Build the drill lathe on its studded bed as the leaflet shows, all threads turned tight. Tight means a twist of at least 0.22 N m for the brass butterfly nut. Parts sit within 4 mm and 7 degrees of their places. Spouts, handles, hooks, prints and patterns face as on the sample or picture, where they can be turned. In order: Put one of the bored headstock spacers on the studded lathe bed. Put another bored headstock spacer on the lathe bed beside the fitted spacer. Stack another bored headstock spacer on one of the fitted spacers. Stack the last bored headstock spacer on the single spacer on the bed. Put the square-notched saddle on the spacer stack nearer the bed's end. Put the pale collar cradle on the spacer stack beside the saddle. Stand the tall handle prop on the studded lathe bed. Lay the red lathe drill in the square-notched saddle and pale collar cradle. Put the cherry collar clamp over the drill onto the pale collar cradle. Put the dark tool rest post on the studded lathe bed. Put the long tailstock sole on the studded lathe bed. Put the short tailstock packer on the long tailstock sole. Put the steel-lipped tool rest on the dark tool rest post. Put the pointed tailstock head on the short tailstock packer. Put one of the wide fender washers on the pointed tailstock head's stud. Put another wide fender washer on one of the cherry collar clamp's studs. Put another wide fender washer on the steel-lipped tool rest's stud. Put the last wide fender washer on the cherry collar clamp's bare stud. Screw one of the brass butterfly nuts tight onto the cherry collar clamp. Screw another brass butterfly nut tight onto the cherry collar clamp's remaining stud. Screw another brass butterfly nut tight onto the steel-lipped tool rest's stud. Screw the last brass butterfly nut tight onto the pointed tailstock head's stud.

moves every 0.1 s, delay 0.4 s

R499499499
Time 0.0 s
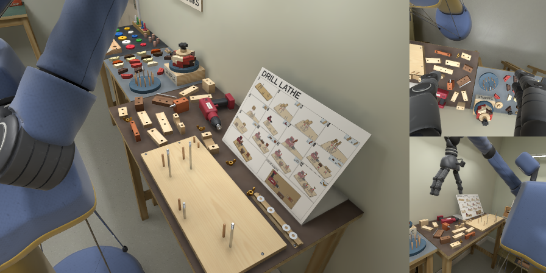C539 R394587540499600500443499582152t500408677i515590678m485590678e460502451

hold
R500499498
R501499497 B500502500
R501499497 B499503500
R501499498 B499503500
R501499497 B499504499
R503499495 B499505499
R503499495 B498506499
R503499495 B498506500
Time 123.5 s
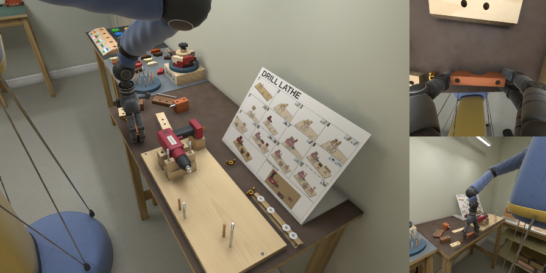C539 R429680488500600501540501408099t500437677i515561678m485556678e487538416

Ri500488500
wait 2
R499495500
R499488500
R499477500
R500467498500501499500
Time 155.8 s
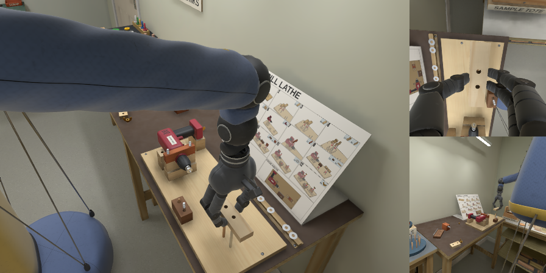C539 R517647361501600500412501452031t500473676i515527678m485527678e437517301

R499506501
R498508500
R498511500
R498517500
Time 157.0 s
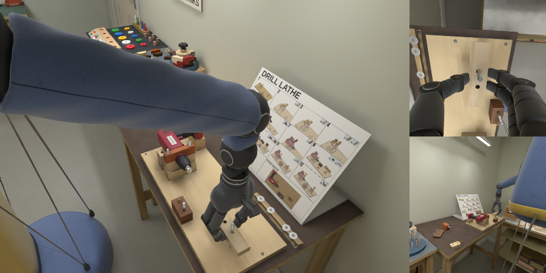C539 R517667361498600499412498453031t500473676i515527678m485527678e445521308

R498506500
R498501500
hold
hold
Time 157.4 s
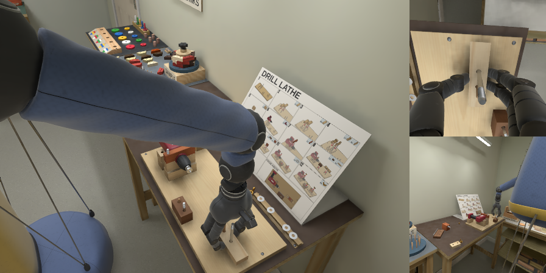C539 R517676361498600499412498453031t500473676i515527678m485527678e448523311

Rt500511497i500490497m500490497
Rt500499500i500499500m500499500
Rt500498500i500501500m500501500
R499500500t500497500i500502500m500502500
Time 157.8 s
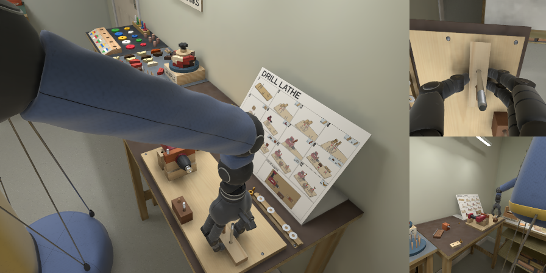C539 R517676361499600499412499453032t500473676i515527678m485527678e447524311

Rt500496500i500503500m500503500
Rt500494501i500505500m500505500
R498500500t500492501i500505500m500505500
Rt500491501i500505500m500505500
Rt500491502i500504500m500504500
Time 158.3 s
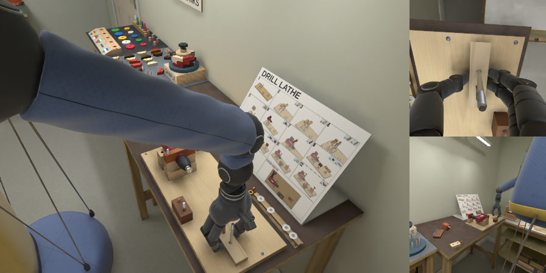C539 R517676361499600499412499453036t500471675i515530678m485530678e447524311

Rt500492502i500502500m500502500
Rt500493502i500499500m500499500
Rt500499501
Rt500504500i500496500m500496500
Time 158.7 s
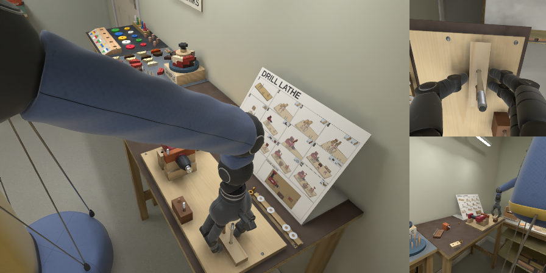C539 R517676361499600499412499453046t500466675i515535678m485535678e447524311

Rt500507499i500494499m500494499
Rt500498501i500500501m500500501
R497497500t500496501i500501500m500502500
R497491499t500494501
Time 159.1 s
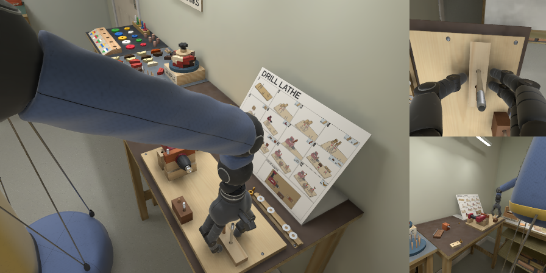C539 R517676361499600499412499453044t500467676i515533678m485533678e447524311

R498479501t500493501i500503500m500503500
R497463503t500497500e494490493
R493453509t500499500e492488491
R487451517
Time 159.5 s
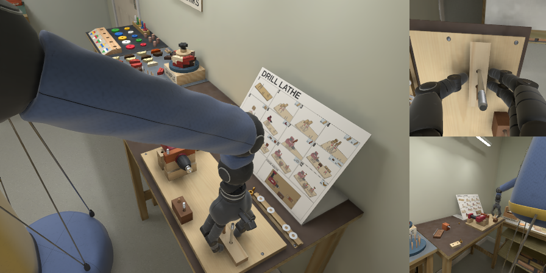C539 R517675361499600499412499453046t500465677i515533678m485533678e447523310

R481455526t500501500
R476459534500501501500
R472467540500502501500
R469475544
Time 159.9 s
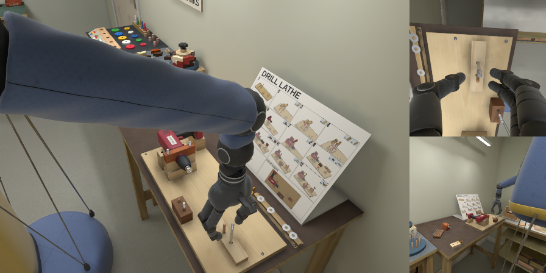C539 R515659365499600499412499453051t500462677i515535678m485535678e442519305

R468483546500501501500
R467490548500502501500
R466496548e519500517
R466498548500501500500e520499519
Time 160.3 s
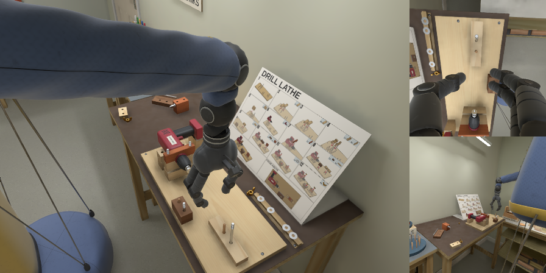C539 R503644383499600499411499455050t500463677i515535678m485535678e441517304

R467498548500501500500e521501521
R466498548500502501500e523503524
R466499548501502501500e523504526
R466498548501502500500e524502529
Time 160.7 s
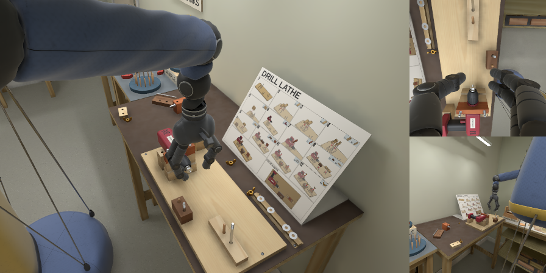C539 R491643400500600499410499457050t500463677i515535678m485535678e448517311

R466498547
R466498547500501500500
R466499547500501500500
R467499548500502500500e527505543
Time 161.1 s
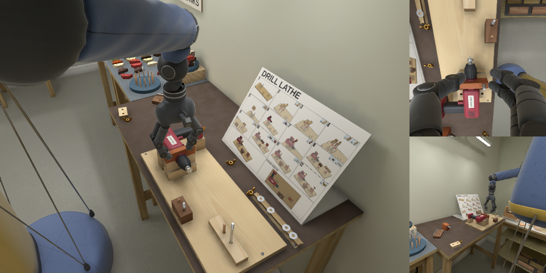C539 R476642423500600499409499460050t500463677i515535678m485535678e458518323

R467499548e526505544
R467498548501501500500e524504548
R466498547501501500500e524497552
R467498547500502500500e524493560
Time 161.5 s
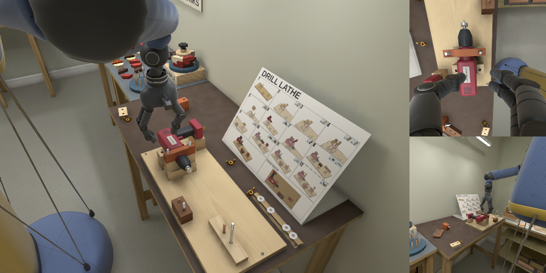C539 R464643440500600499408500461050t500463677i515535678m485535678e471520341

R467498547e521497562
R466498548500501501500e517502560
R466499547501502500500e513506558
R467498547e510506559
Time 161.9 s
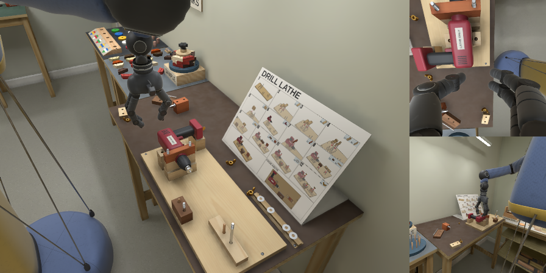C539 R451643460500600500407500463050t500463677i515535678m485535678e482519366

R467499547500501500500e507508562
R467499547500501500500e504507562
R467499548500502500500e501506562
R466498548501502500500e497506561
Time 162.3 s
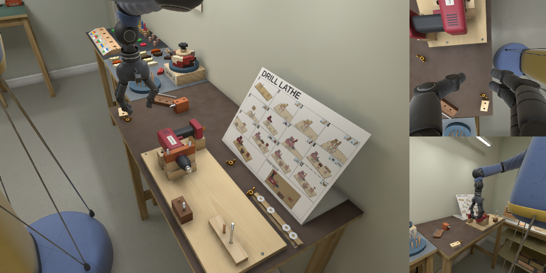C539 R437642480500600500406500465050t500463677i515535678m485535678e488521394

R467503547e493500564
R468512545500501500500e491496565
R471522541500501500500e488507558
R474533536501502500500e487525544
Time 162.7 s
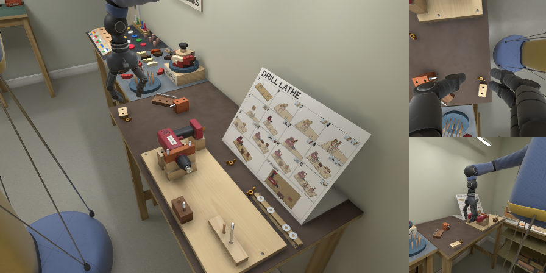C539 R422643503500600500405500468050t500463677i515535678m485535678e488523423

R480539528e487534531
R486542520e488535521
R491539511
R495533504
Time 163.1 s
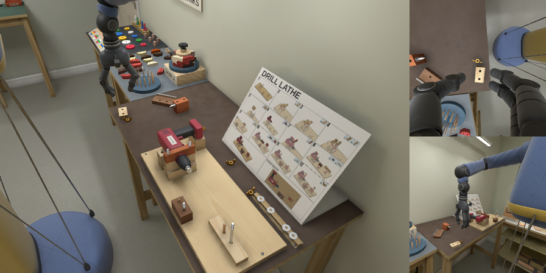C539 R410654519500600500405500470050t500463677i515535678m485535678e483526449

R498525500
R499516500
R499508501
hold
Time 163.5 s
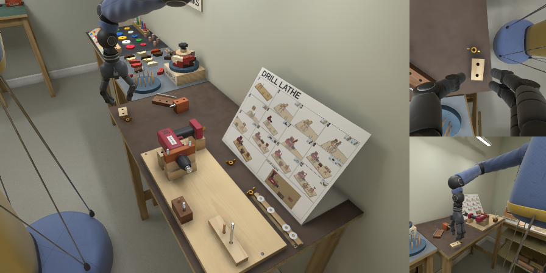C539 R408668523500600500405500470050t500463677i515535678m485535678e479539456

R498500500
hold
hold
R499499500
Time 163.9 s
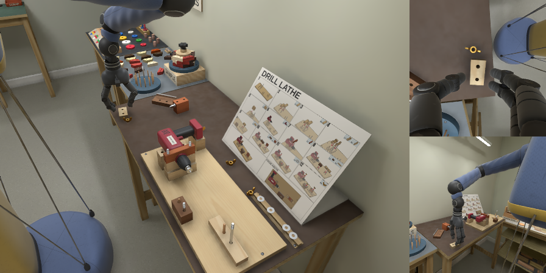C539 R408673524500600500405500470050t500463677i515535678m485535678e478543456

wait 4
R499500499
hold
R498499500
hold
R499499501
